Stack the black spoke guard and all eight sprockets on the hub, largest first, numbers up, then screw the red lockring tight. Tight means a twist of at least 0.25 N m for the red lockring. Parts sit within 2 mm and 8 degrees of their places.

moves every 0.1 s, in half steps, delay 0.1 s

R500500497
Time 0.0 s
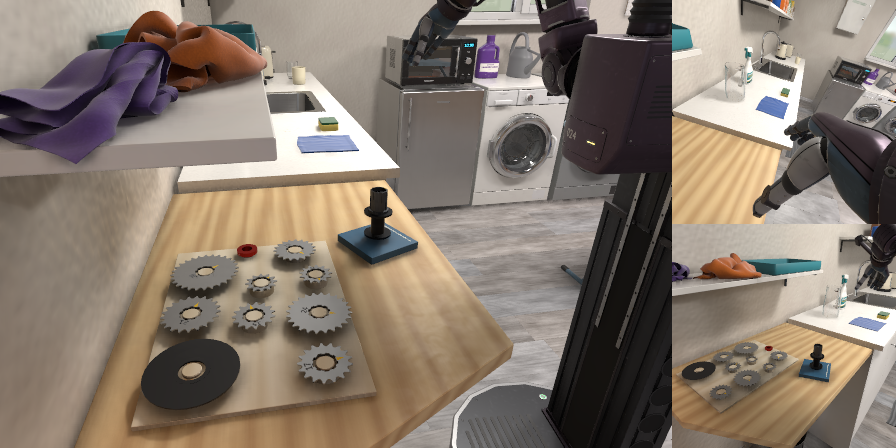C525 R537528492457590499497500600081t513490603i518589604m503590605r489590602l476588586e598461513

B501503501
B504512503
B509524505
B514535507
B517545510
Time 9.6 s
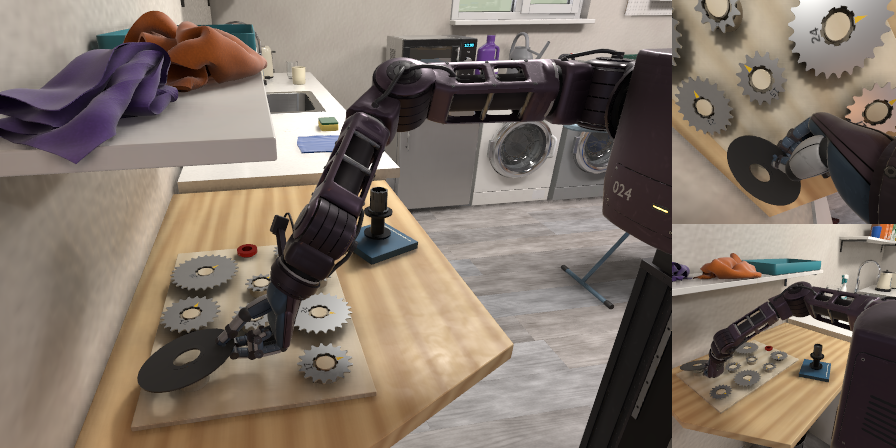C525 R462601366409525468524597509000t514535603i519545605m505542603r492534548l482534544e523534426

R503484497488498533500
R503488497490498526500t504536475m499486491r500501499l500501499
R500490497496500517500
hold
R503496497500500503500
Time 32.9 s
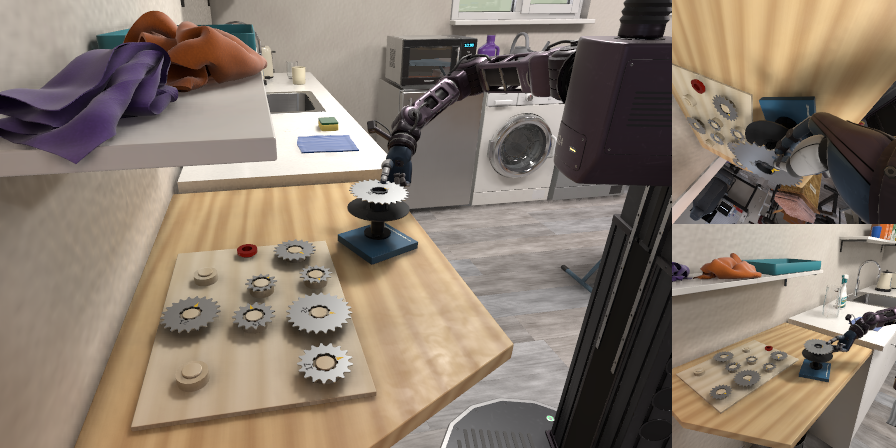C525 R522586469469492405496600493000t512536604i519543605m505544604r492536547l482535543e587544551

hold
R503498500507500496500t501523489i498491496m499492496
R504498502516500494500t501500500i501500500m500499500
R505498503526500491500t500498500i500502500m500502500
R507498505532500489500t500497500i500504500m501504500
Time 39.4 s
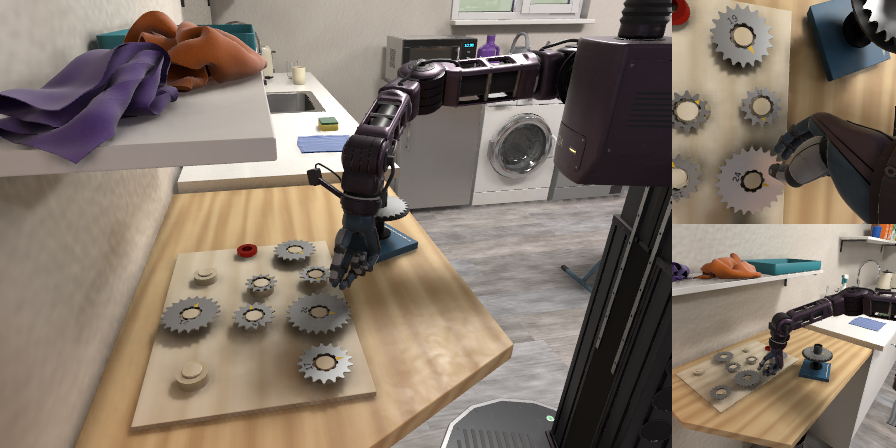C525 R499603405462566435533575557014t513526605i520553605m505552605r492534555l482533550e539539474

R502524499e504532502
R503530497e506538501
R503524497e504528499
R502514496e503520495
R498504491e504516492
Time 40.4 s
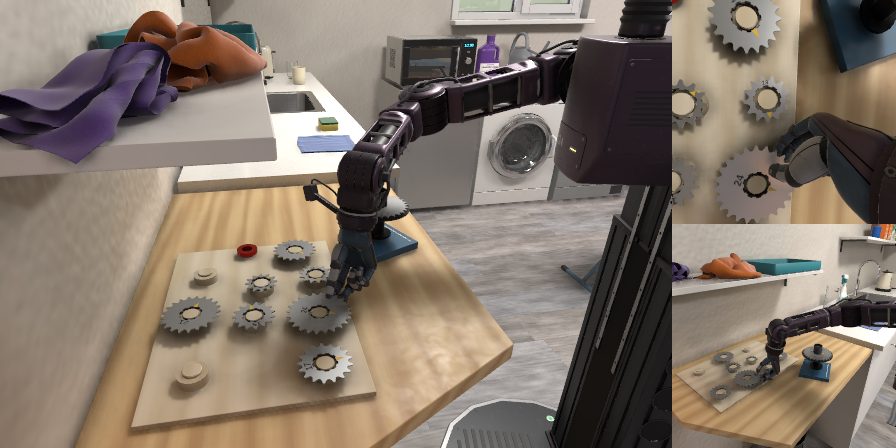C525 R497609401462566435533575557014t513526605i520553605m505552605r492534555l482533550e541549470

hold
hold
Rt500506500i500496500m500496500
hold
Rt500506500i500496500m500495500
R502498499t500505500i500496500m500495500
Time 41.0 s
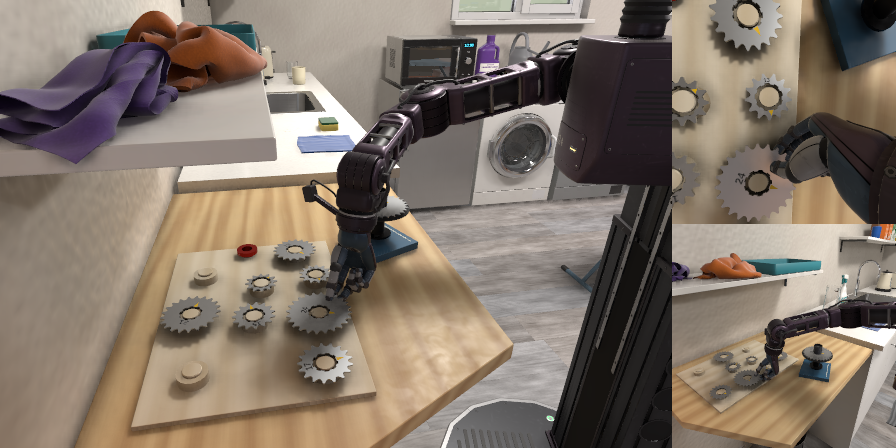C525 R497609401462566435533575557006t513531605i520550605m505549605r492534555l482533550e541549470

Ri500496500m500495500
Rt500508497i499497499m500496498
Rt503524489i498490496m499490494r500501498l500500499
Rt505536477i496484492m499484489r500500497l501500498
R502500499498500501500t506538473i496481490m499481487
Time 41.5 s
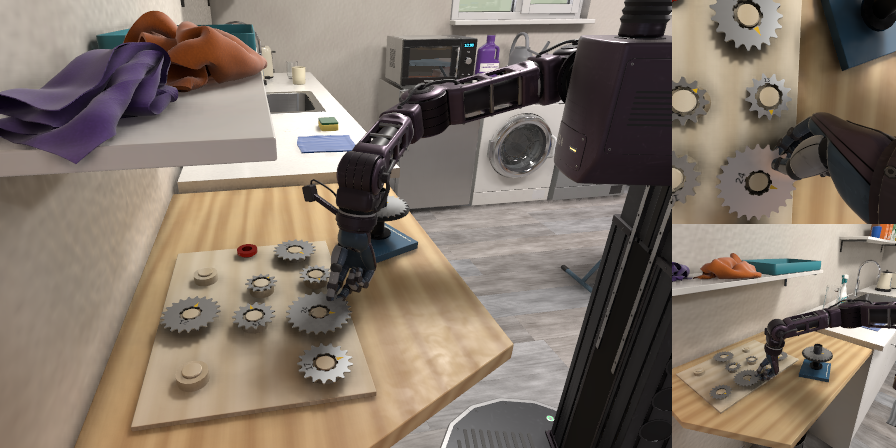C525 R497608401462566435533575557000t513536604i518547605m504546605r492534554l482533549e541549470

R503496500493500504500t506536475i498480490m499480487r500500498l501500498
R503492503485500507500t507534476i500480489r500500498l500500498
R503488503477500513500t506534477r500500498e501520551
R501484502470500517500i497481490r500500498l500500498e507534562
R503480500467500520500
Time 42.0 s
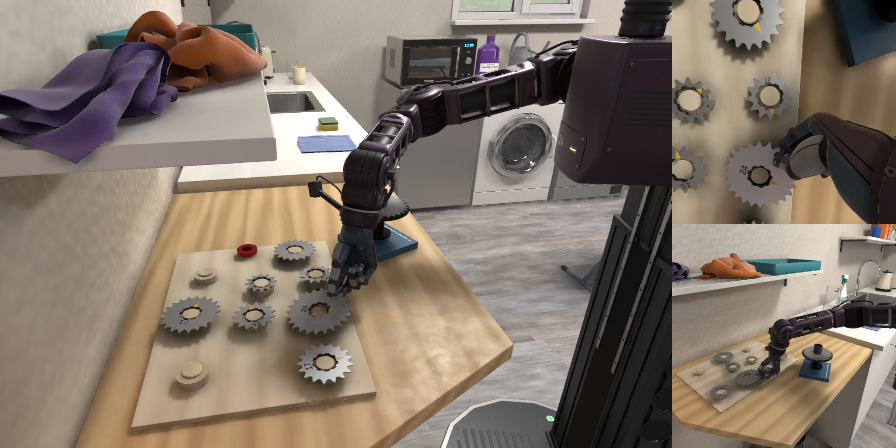C525 R497606401457552426526585545000t514537603i519546604m505544604r492534550l482533546e541553479

R503478500465500521500m498482488r500500498l500501498
R503478500465500521500
R503478500465500521500t504536475m499485490r500501498
R504480499465500521500
R503480500468500518500
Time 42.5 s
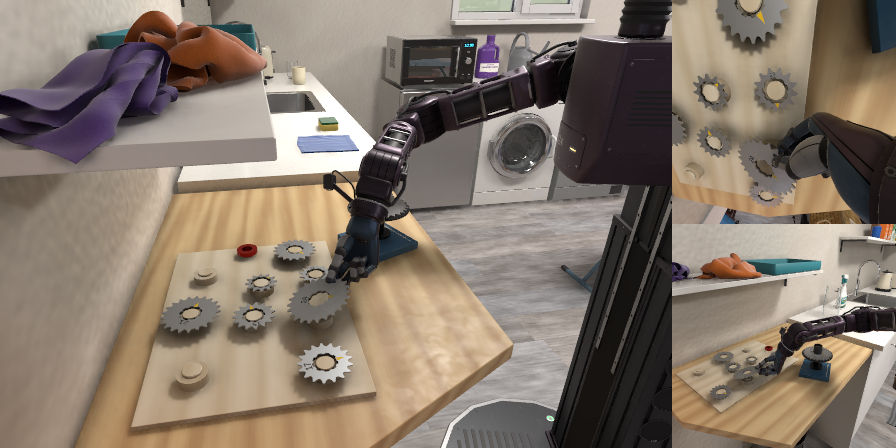C525 R497600401451520415510598517000t514536604i519545604m505543603r492534548l482534544e545560492

R503484500474500516500
R503490500483500511500r499501499l500501499
R503494497491500505500
hold
hold
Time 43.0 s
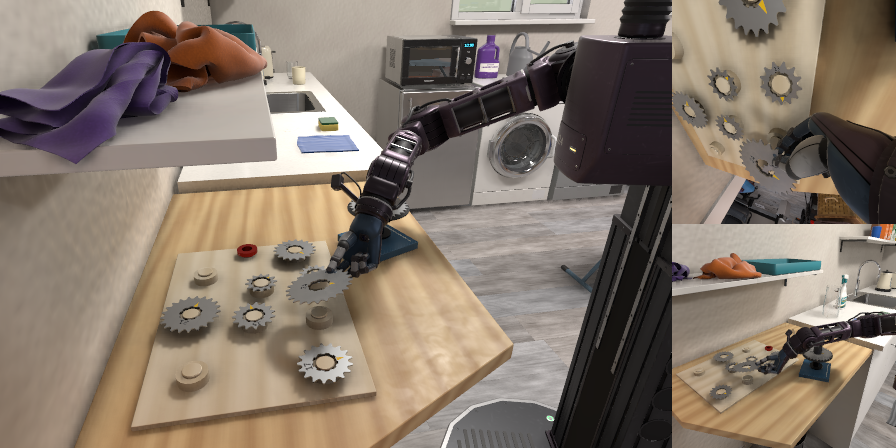C525 R497597401450505414503600504000t514536604i519545604m504543603r491535547l482535543e547565496

hold
R507480518500492503500
R513458541499486506500t503536475m499486491r500501500
R519434564501478507500
R524420576502474509500
R525412583502470509500
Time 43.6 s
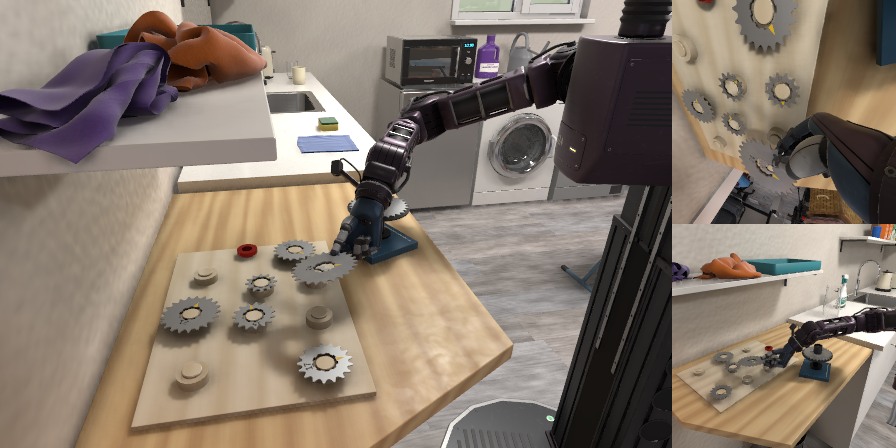C525 R499588410459504409499600505000t514536604i519545604m505543603r491536547l482535543e548556510

R525414583502470509500
R527424589500470510500
R532440598500468510500
R534466607500468510500
R533484613499468508500
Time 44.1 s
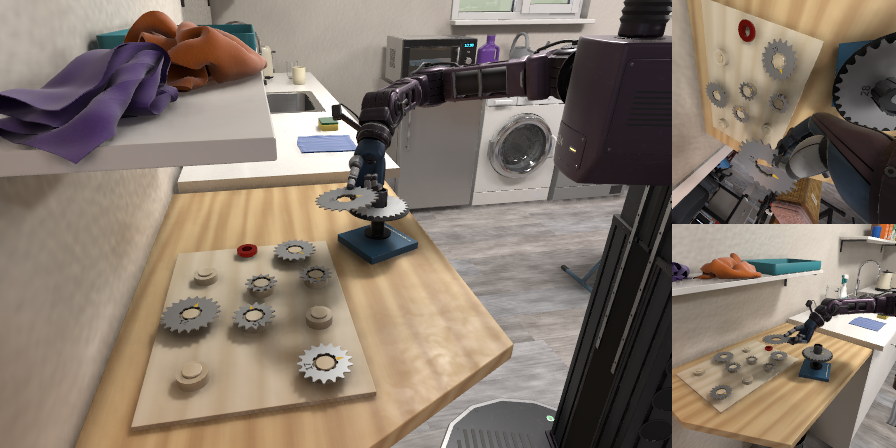C525 R506570433482503402490599505000t514536604i519545604m506543603r491536547l482535543e559546531

R536502613499470508500
R535512611498470510500
R533536603498470510500t502536475i497483491m498486492
R527556586498470510500
R520558562498476507500
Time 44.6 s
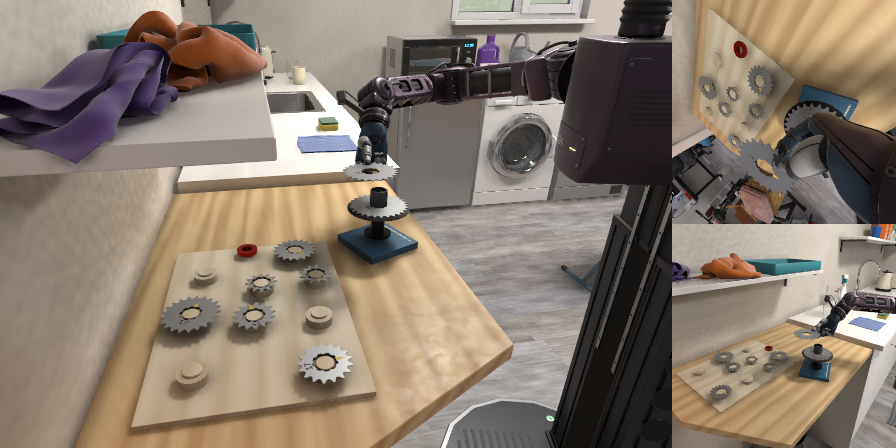C525 R514572458504502400482598501000t514536604i519545604m506543603r491536547l482535543e572549542

R512544540498484504500
R507524518
R504508505500496500500
hold
hold
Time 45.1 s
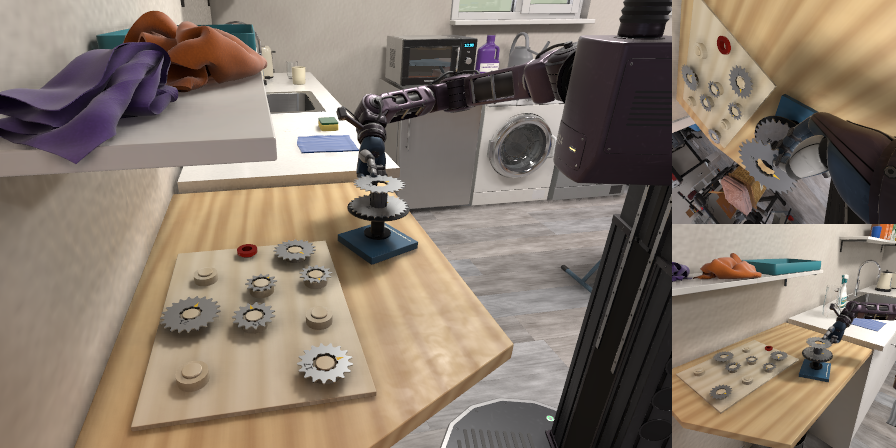C525 R517582468517501401479598497000t514536604i519545604m505543604r491536547l482535543e576554543

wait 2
R502500496
R501500494
hold
Rt501536476
R502498499
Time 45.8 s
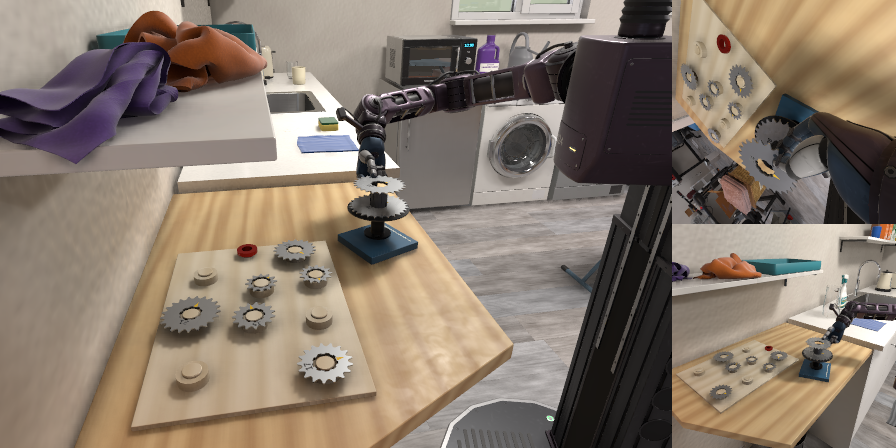C525 R517582468517501401479598497000t514536604i519545604m505543604r491536547l482535543e575554543

hold
R502500499
R502504499506500498500
R502510499509500495500
R502510499512500495500
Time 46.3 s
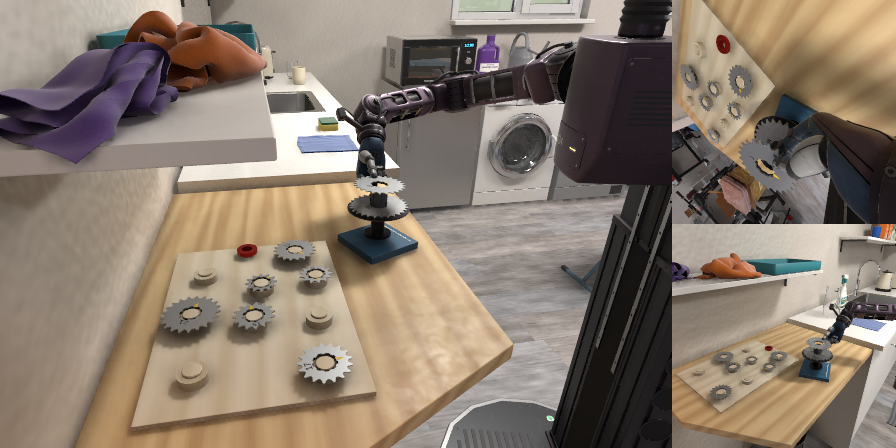C525 R517583468517503401480598499000t513536604i519545604m505543604r491536547l482535543e575553543

R502508499510500500500e496488501
hold
hold
hold
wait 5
R501498502509500498500t499520490i499491496m499492496
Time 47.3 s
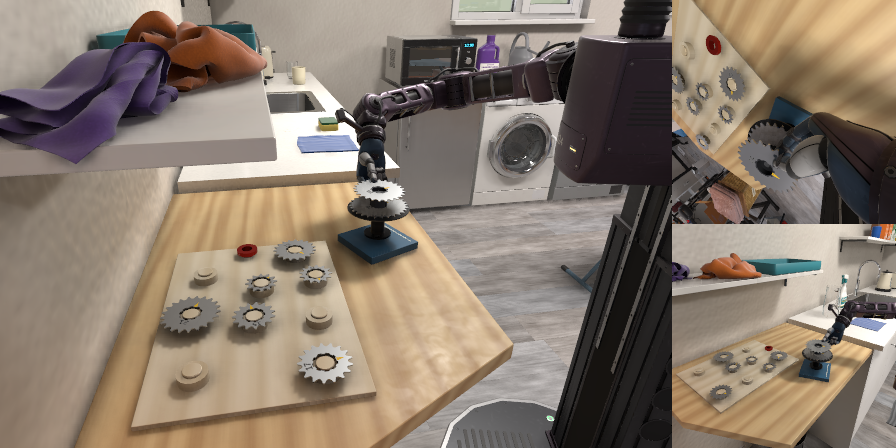C525 R517584468517508402481598504000t513536604i519545604m505544604r491536547l482535543e574552543

R501498504517502496500t501500500i500499500m500499500
R501498504529502494500t500498500i500502500m500502500
R501498507535502492500t500497500i500504500m500504500
R501496507538502492500t499489499i500512500m500511499r500500501l500500501
R499496506538504492500t499484500i500516501m500515500r500500503l500500503e471456487
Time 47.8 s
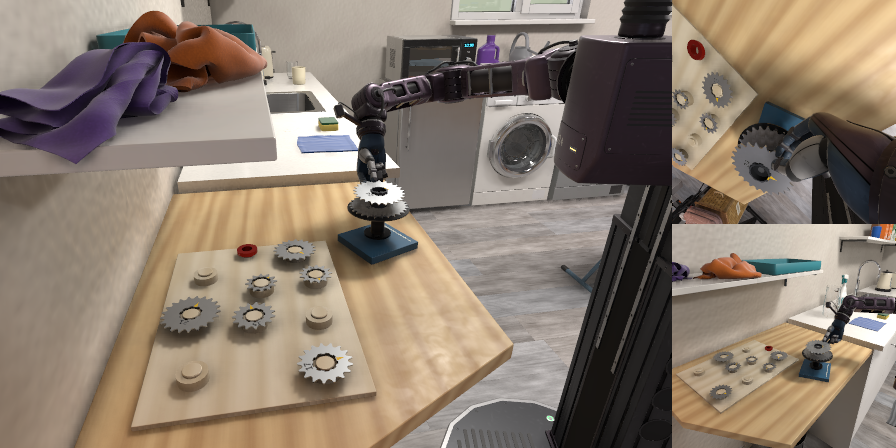C525 R517585470516529406486595527007t513531604i519551604m506549604r491536547l482535543e571546542

R500496503541504493500t500488500i501511501m500511501r500499503l500499502
R500498503539502494500i501502500r500498505l501498504e470446483
R500502503540502498500r500499503l500499503e471448480
R499508506539502504500i500499500r500500503e475448482
R501510504536500506500r500500502l500500501
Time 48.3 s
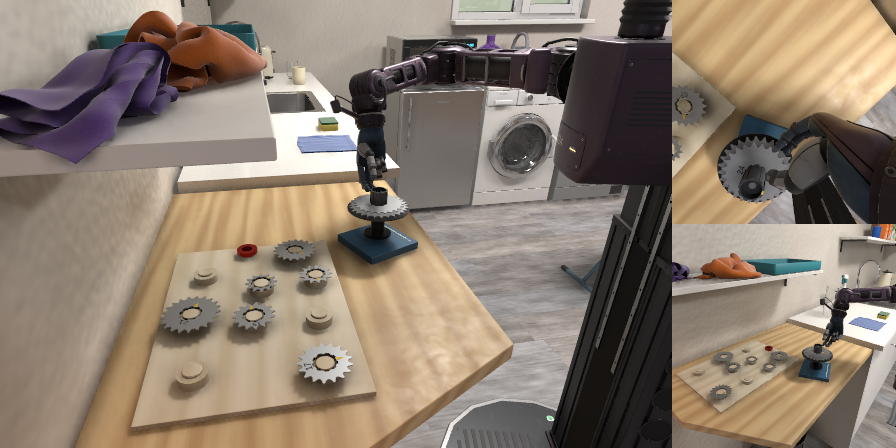C525 R517586472515558420490581557028t513519604i520559605m506560605r492535553l481534548e564534537

R501510504531500506500l500500501e481454480
R501512502521500503500r500500501e487462485
R500512500513500503500r500500501l501500501e490476488
R502514499e496492495
R502516499e496492495
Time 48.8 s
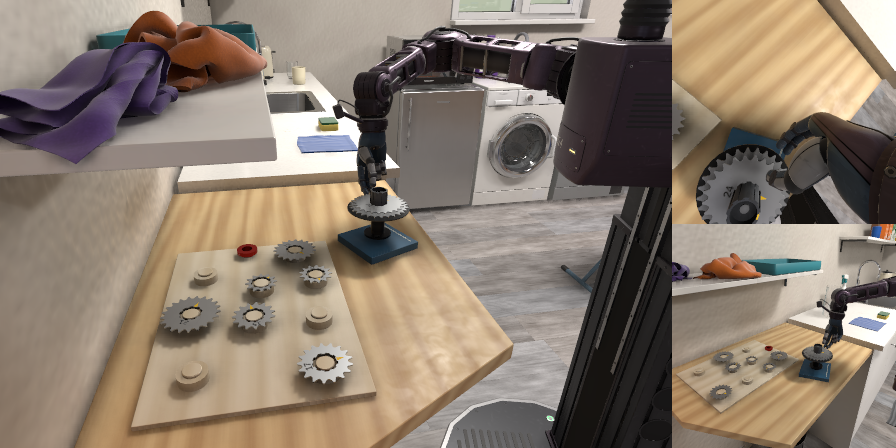C525 R516590473513571431487570570029t513519604i520560605m506560605r492534555l482533549e560527534

R503518497r500499501l500499501e497496497
R500514497e499496498
hold
R502502499
hold
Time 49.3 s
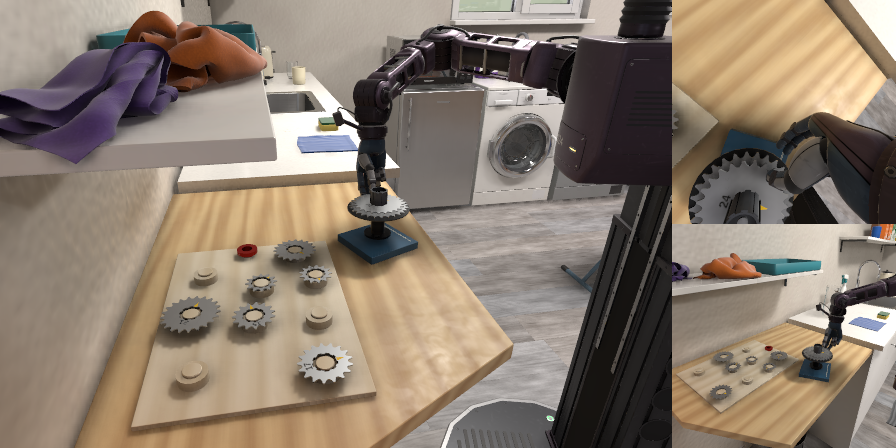C525 R516593473513571431487570570029t513519604i520560605m506560605r492534556l482532550e560526533

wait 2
R499486508
R497474521
R496472527
R498478523e513480510
hold
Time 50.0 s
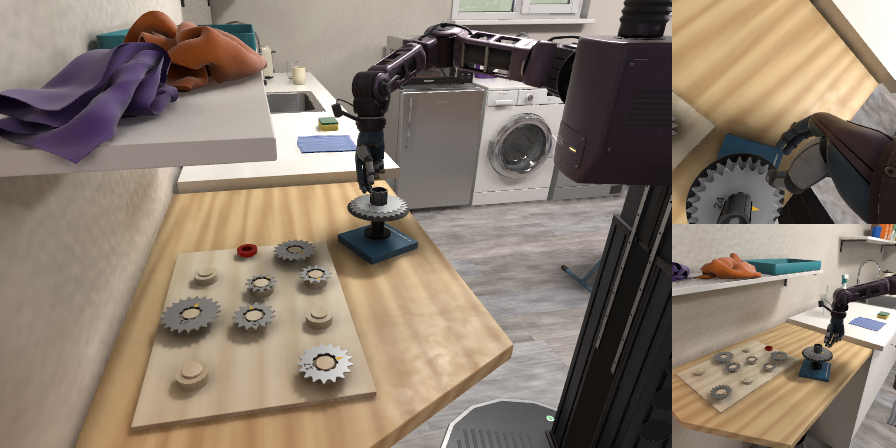C525 R516589478513571431487571570029t513519604i520560605m506560605r492534556l482532550e562524535

R500494503
hold
hold
R503478500
R505460506e512472505
R512458534e528468518
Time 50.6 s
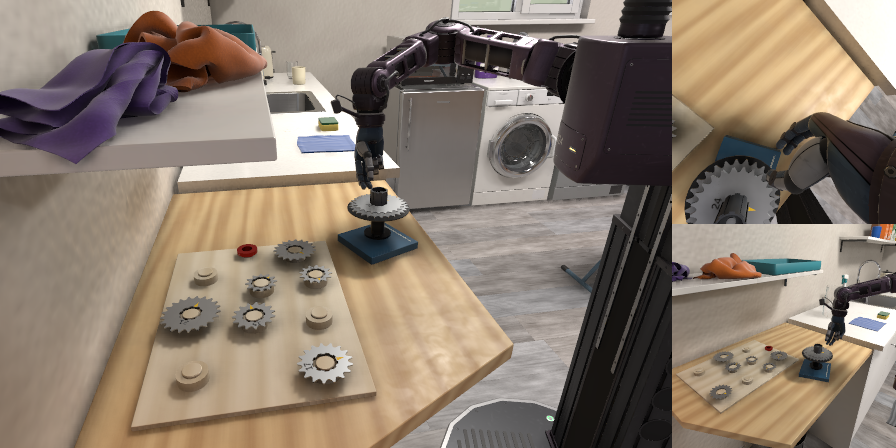C525 R515586479513571431487571570029t513519604i520560605m506560605r492534556l482532550e563520536

R522470565e548480536
R527484584
R527494584
R522500565e545498530
R514500543e528490516
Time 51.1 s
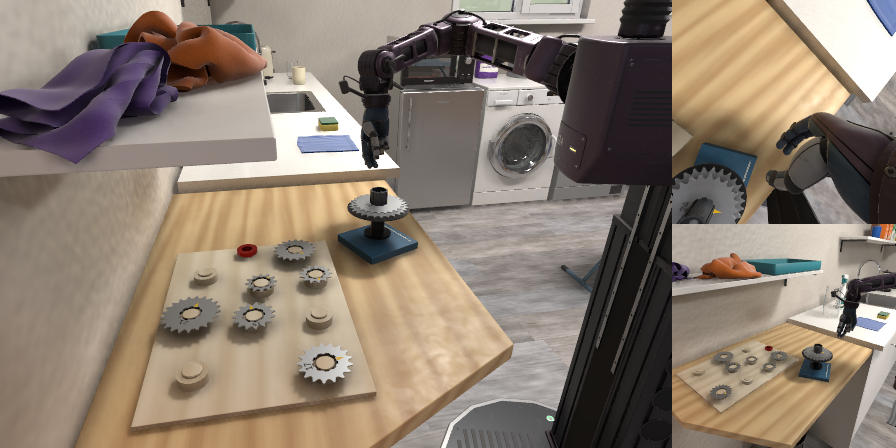C525 R521581496513571430487571570029t513519604i520560605m506560605r492534556l482532550e576519545

R507498518e512490505
hold
hold
hold
B502503503
B506513512
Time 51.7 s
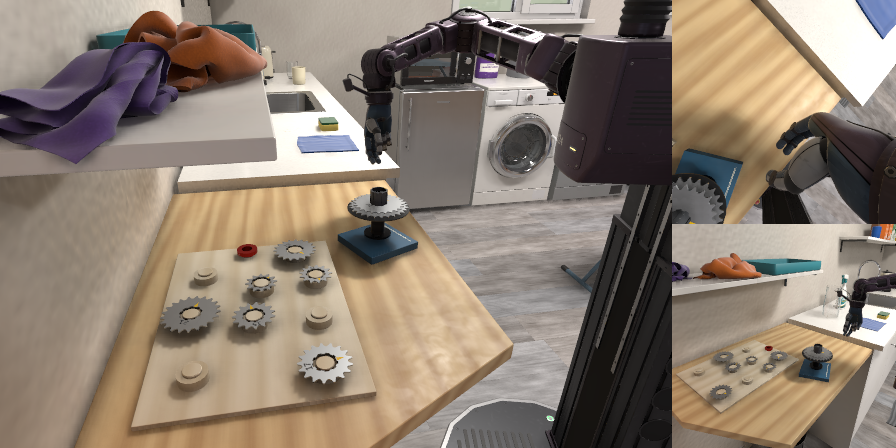C525 R522581500513571431487570570029t513519604i520560605m506560605r492534556l482532550e577517545

B511527524
B517540536
B521550545
B523555550
B523557551
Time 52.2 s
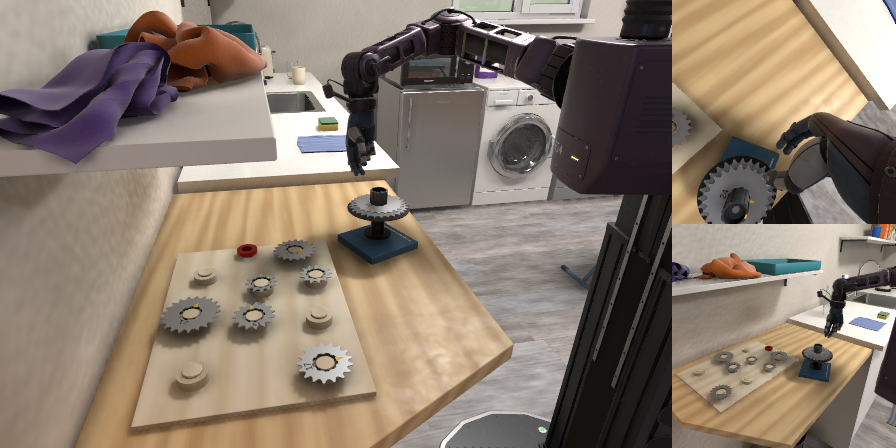C525 R506581470521571433479570568029t513519604i520560605m506560605r492534556l482532550e553517518

B522553548
B519546542
B515534532
B509522520
hold
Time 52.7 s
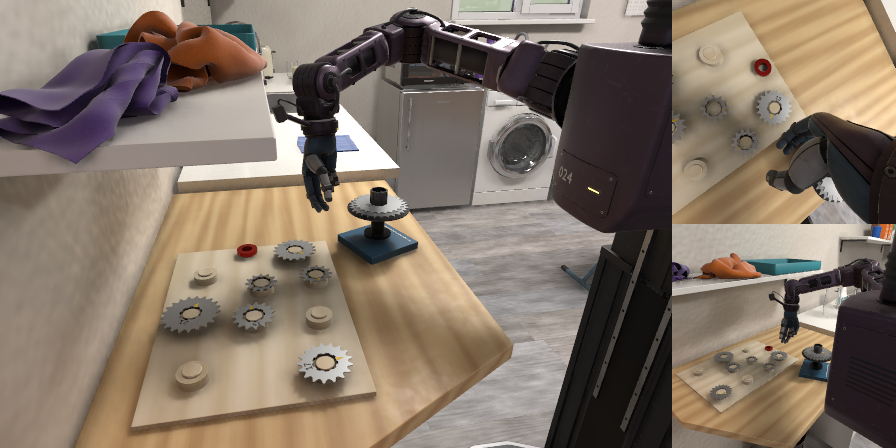C525 R492581428531571437470570565029t513519604i520560605m506560605r492534556l482532550e534517487

hold
hold
hold
hold
hold
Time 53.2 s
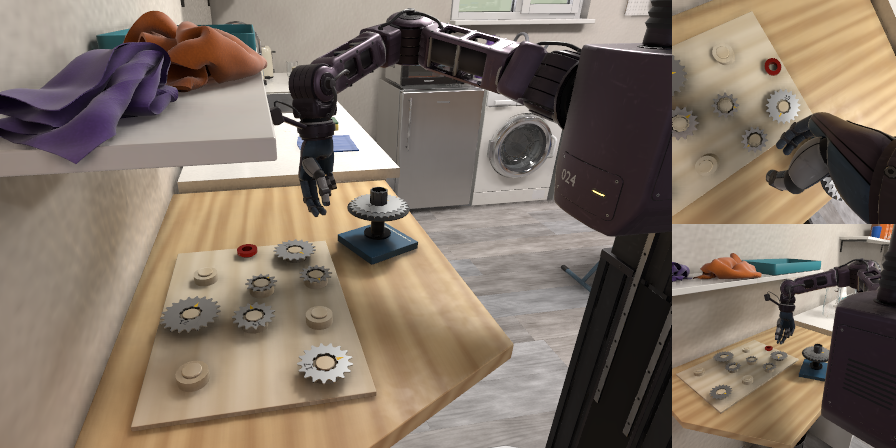C525 R492581428531571437469571564029t513519604i520560605m506560605r492534556l482532550e533517486

hold
hold
hold
hold
R491524492500512500500t500503500i500497500m500496500
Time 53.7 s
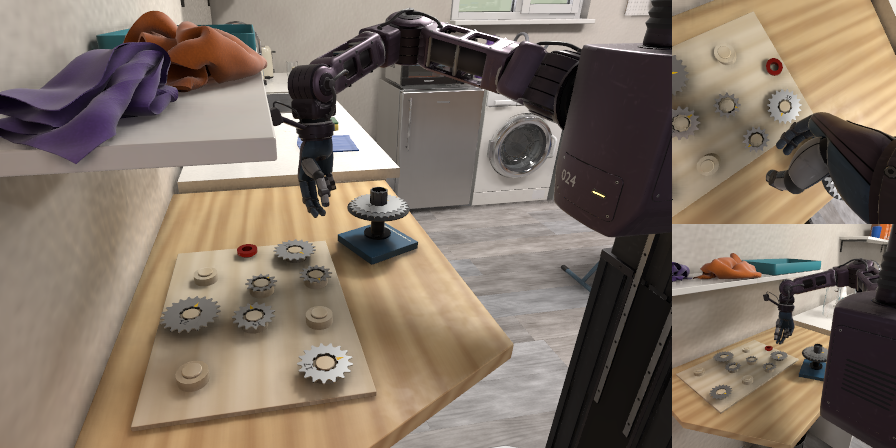C525 R492581428531571437469570564029t513519604i520560605m506560605r492534556l482532550e533517486

R480552485497524500500t500504500i500496500m500495500
R463576476497536500500i500496500m500495500
R446580469497546500500t500503500i500495500m500496500
R425556456497550500500t500503500
R410526447496550501500t500503500
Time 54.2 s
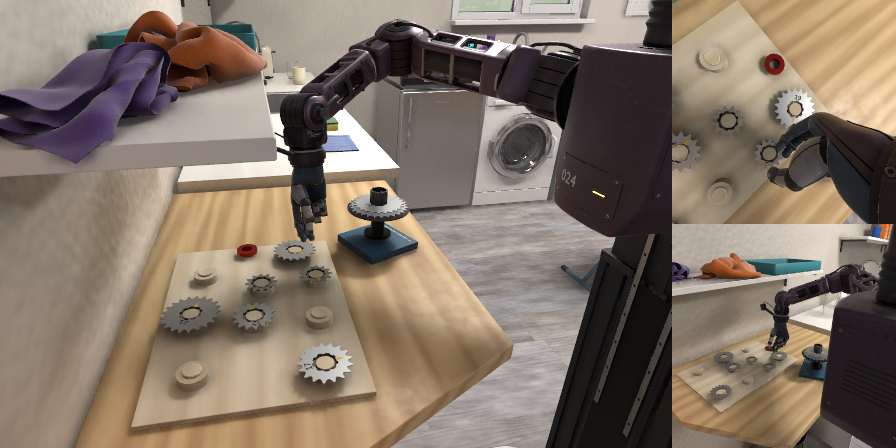C525 R482595423513569429488572568019t513523604i520554605m506554605r492534556l482532550e525524478

R399510440496550501500t500509498i500496499m499495498r500500499l500501499e450510417
R399510440496550501500t500502500i500499500m500499500r500501500l500501500
R402518441497548503500t501510497i499494498m500494498r500500499l501500499
R407524444497546503500t500497501i500502501m500502501r500500501l501500501
R426524454498538504500
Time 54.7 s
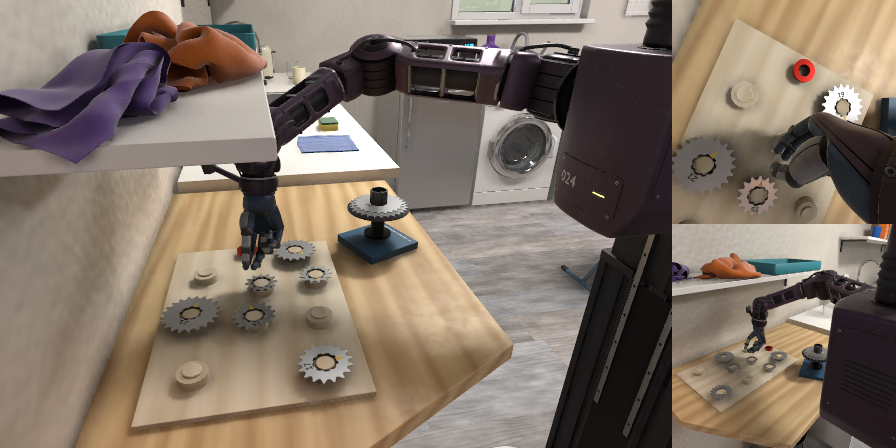C525 R457600409484567427516574565005t513531603i519549604m505549604r492534555l482533549e514530455

R449516467498528504500
R476506483
R492500494498506501500r500500499
hold
hold
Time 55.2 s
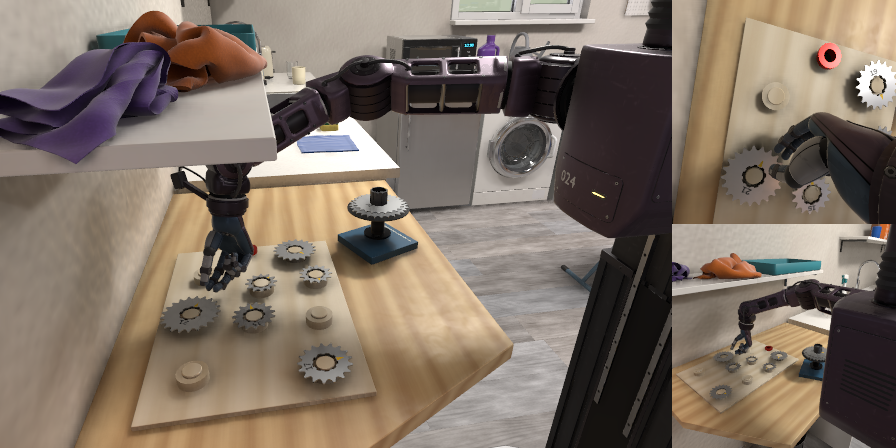C525 R447603403471565430525576560014t513526604i520553606m505552605r492534556l483533550e512535447

hold
R502510499
R500522500501500502500
R500528500
R502524499
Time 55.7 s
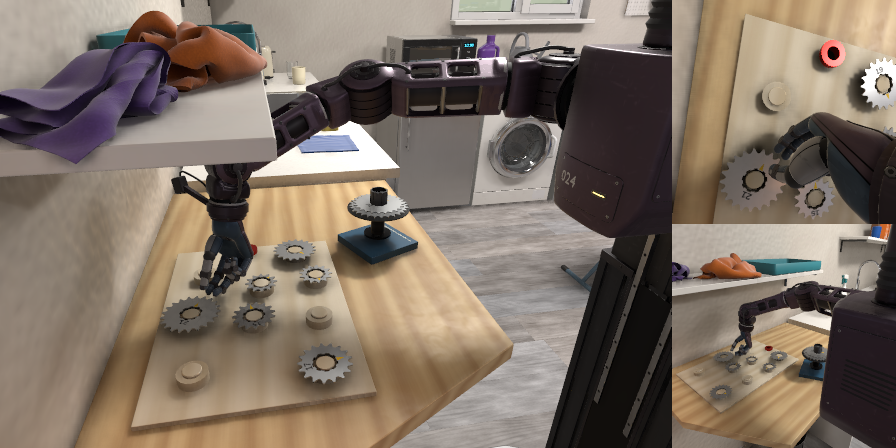C525 R447607403471566430525575561014t513526604i520553606m505552605r492534555l483533550e512537446

R502514496
R501504492
R498498488
R496500485
R497500487
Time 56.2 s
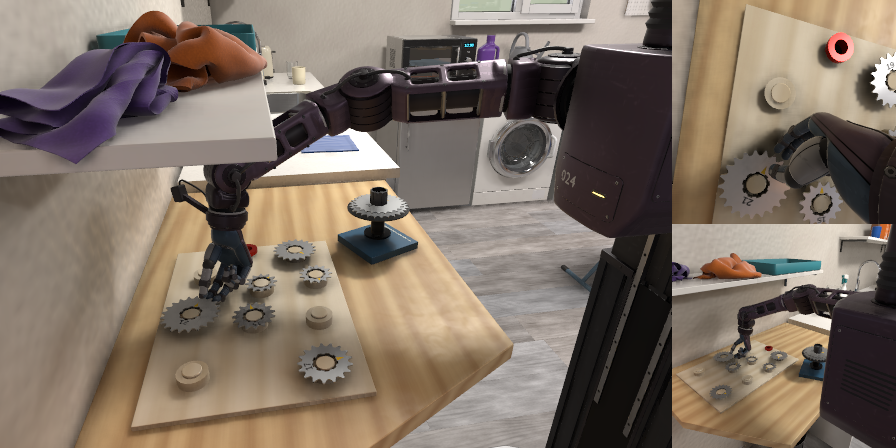C525 R446609402471566430525576561014t513526604i520553606m505552605r492534555l483533550e511539443

R498498488
R499498493
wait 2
R503498497
hold
Rt500504500i500494499m500495500
Ri500494500
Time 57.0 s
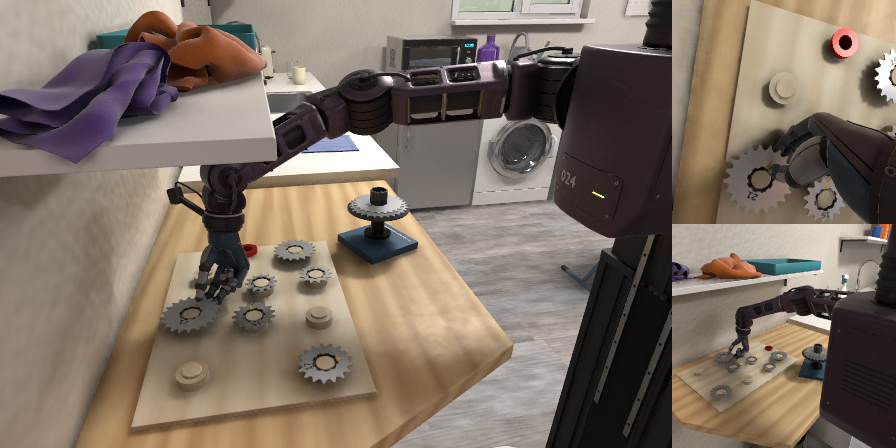C525 R445609400471566430525576561014t513526604i520553606m505552605r492534555l483533550e511539442

Rt500504500i500494500m500495500
Rt500504500i500495500m500495500
Rt500504500i500494499m500495500
Rt500501500i500498500m500497500
Rt501515494i498492497m500494496r500500499l500500499
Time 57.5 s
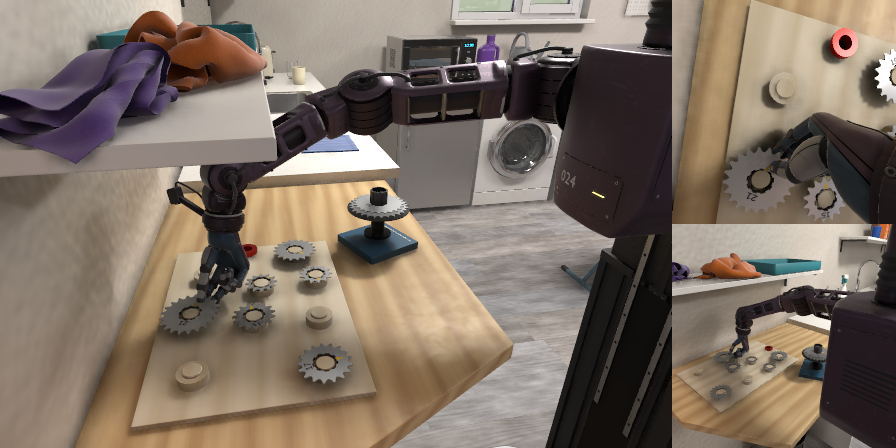C525 R445609400471565430525576561002t513530605i520545606m505545606r492534555l483533550e511539442

Rt504530483i496485492m499488491r500500497l500500498
Rt506539474i495480488m498483487
Rt506536475l500500498
R503498500498500501500t506535477i496480489m498482488r500500498l501500498
R503494500491500505500r500500498
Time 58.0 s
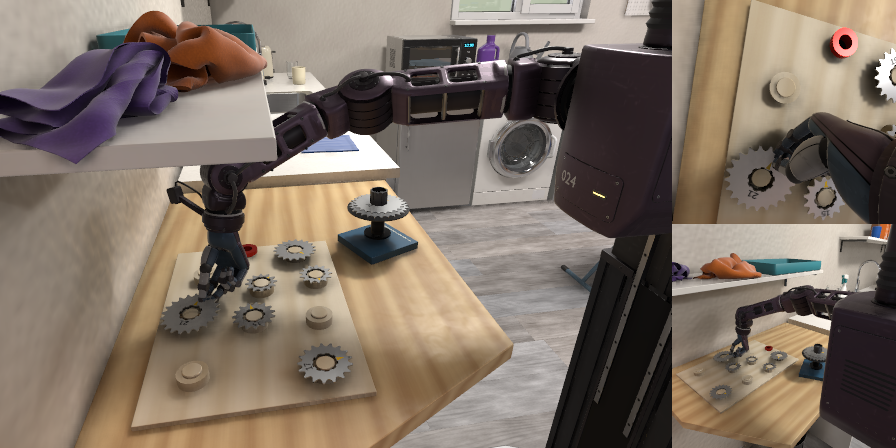C525 R445608400470565430525576560000t513535603i519544605m505544604r492534553l482533548e511539442

R501490502481500508500r500500498l500500498
R504484502470500511500
R504480502467500514500r500500498l500500498
R506478501464500516500
R504478499463500515500
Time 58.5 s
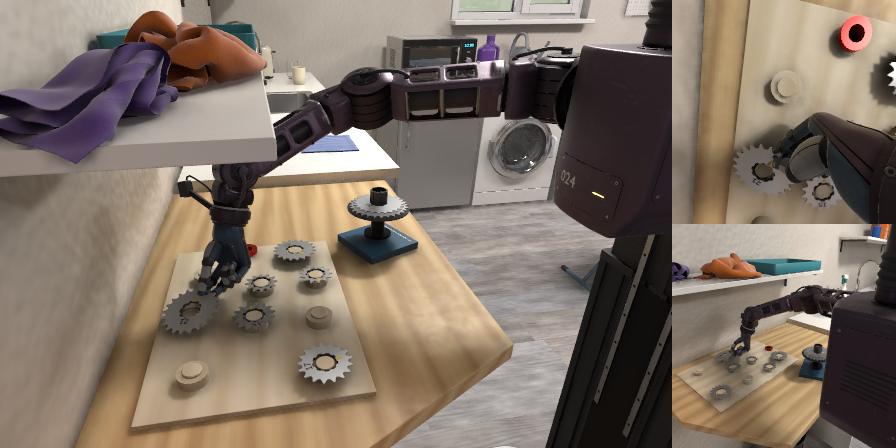C525 R445605400466549420519587546000t513535603i519543605m505543604r492533550l482533546e513540452

R503478500463500515500m498484489r500501498l500501498
R503478500463500515500
R503478500464500516500
R503482500470500514500
R504486499478498511500m498484490r499501499l500501500
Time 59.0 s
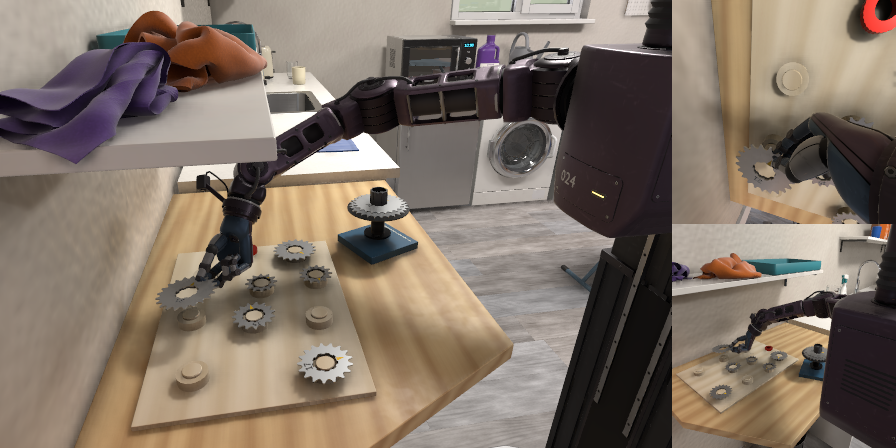C525 R445599400461515409506599514000t514535603i519543605m505542603r492534548l482534543e519548466

R503492500487500506500
R503494497493500504500
hold
hold
hold
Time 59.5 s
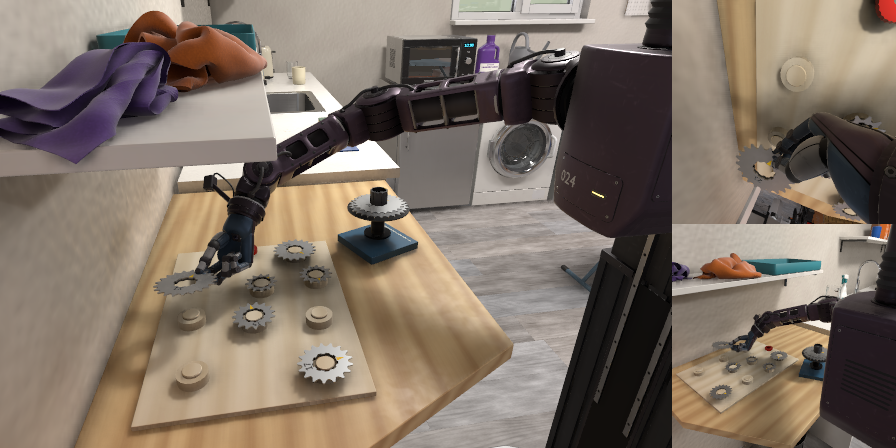C525 R445597400461505408502600505000t514535603i519543605m505542604r491535547l482535543e520550467

R502480499
R502462499
R502440499
R503434497
R503440497
R504460499
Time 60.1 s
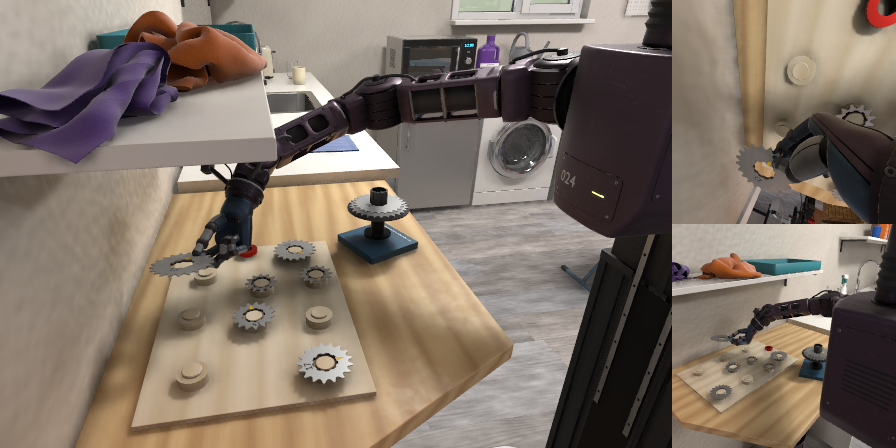C525 R445586400461506408502600505000t514535603i519543605m505542604r491535547l482535543e520542470

R502480499
hold
hold
hold
hold
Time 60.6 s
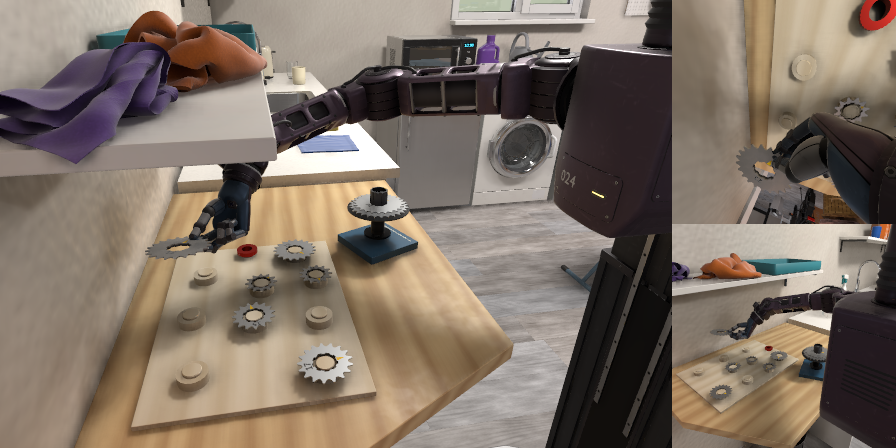C525 R445582400461506408502600505000t514535603i519543605m505542604r491535547l482535543e520541470

R504498499
B497501498
B488504491
B474509482
B461514473
Rt504534477i495481489m498485491r500501500 B451518466
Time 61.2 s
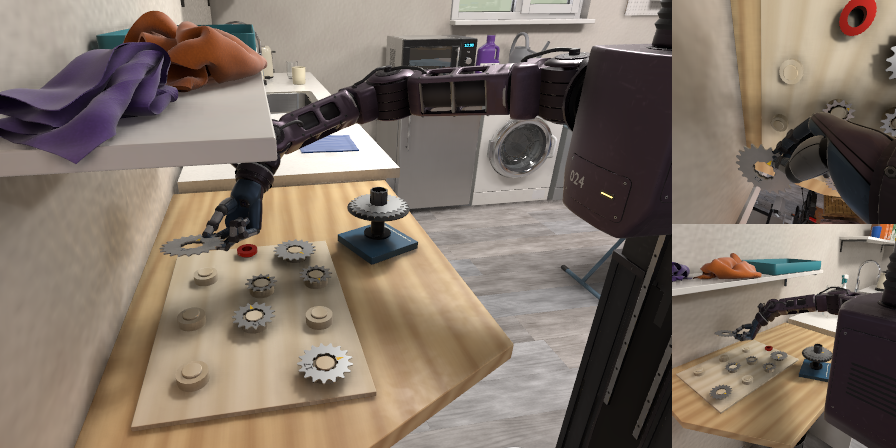C525 R454583406457506410502600505000t514535603i519543605m505542604r491535547l482535543e534541474

B444521460
B440523457
B441523458
B444522460
B451519465
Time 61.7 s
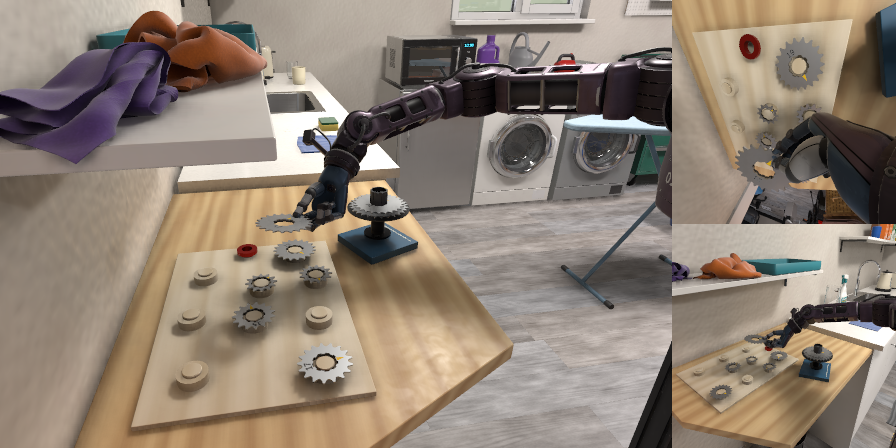C525 R489582421444506417503600505000t513535603i520543605m506543604r491536547l482535543e576541476

B461514472
R496502498 B473509481
B486505490
hold
hold
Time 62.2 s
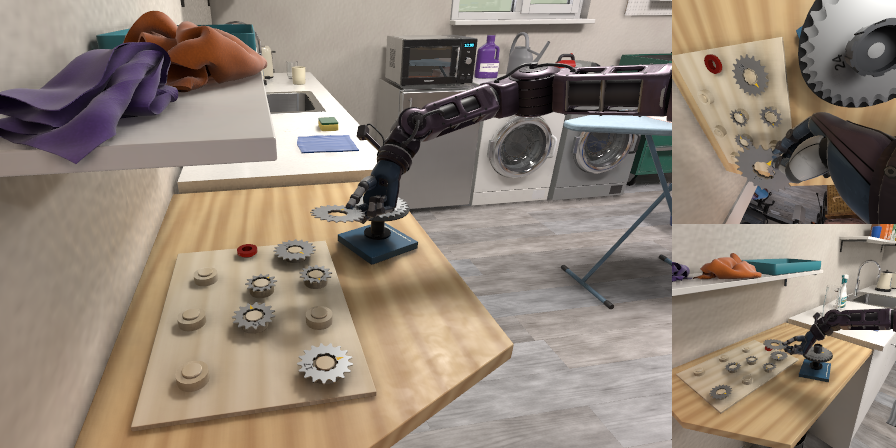C525 R504582426439505421503600505000t513535603i520543605m506543604r491536547l482535543e594541476

hold
hold
hold
hold
hold
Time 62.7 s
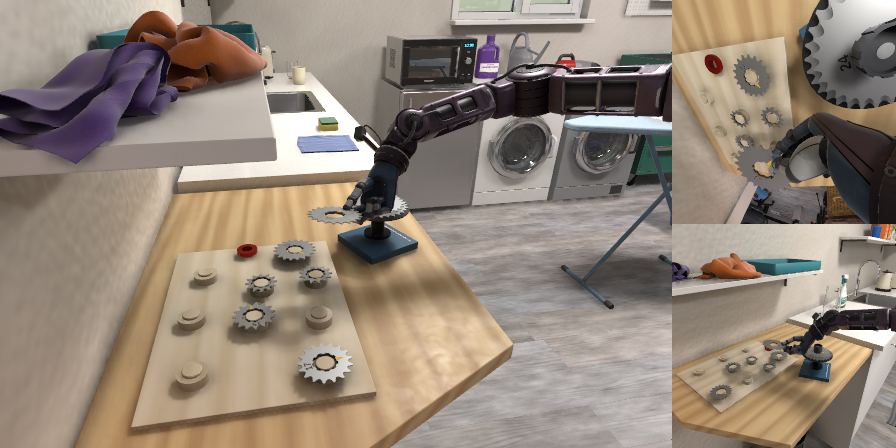C525 R503582426440506421503600505000t513535603i520543605m506543604r491536547l482535543e593541476

R517488517503510500500
R535474539504520499500
R555460564509532498500
R565458576509538498500
R571470584510542497500
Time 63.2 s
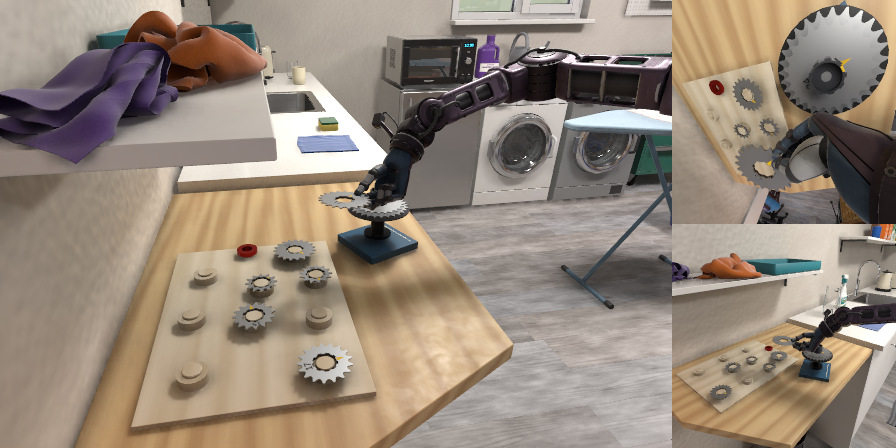C525 R512576438425510434505599509000t513535603i520543605m506543604r491536547l482535543e604531486

R573488585510542497500
R570510582511542494500
R564528574509540495500
R544536554507534496500
R527534532505524496500
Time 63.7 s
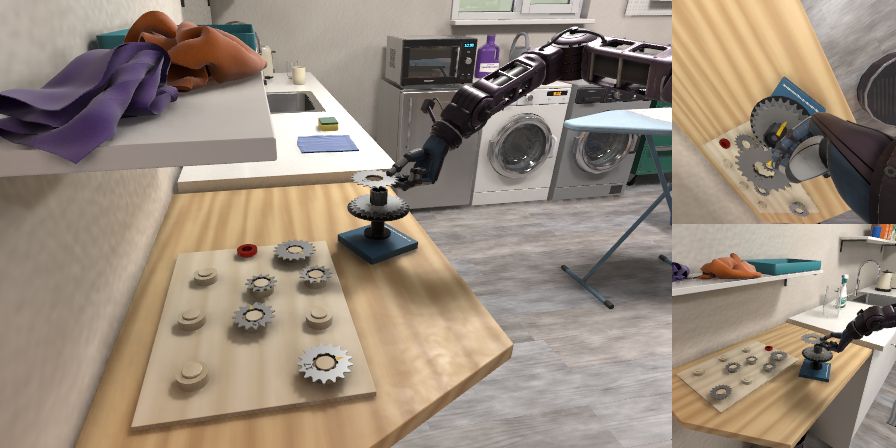C525 R527579458408516464512598513000t513535603i520543605m506543604r491536547l482535543e621527495

R510520512503512497500
R504508502
hold
hold
hold
R502504499496498498500
